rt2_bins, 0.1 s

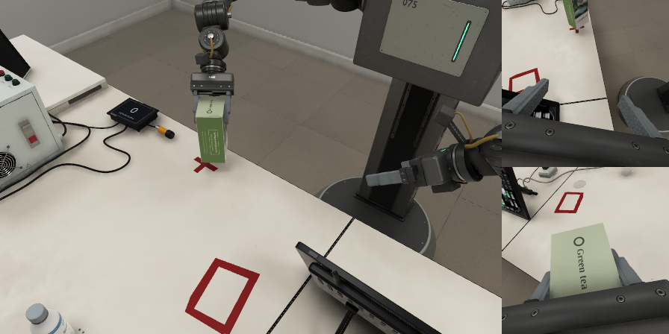R 538 -365 171, 63 47 -62, 59 -80 0, 67. L 529 104 260, -2 -74 -67, -93 26 -26, 110. Camera 1092 203 773, -56 -44 -70, -62 79 0

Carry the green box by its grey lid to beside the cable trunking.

0 137 137 128 128 128 126 122 128 128 128 128 128 128 0
